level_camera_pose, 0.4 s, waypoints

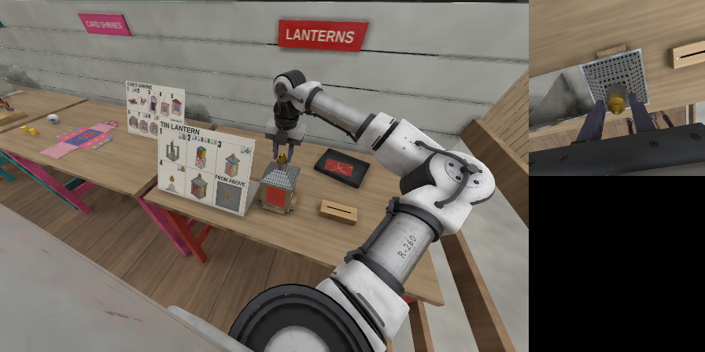R 61 378 466, 0 100 0, 93 0 -37, 37. Base. Camera 1406, 0 71 70, 100 0 0
R515595366500600500593500463037 B500500500

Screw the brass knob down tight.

R515595366500600500585500553037
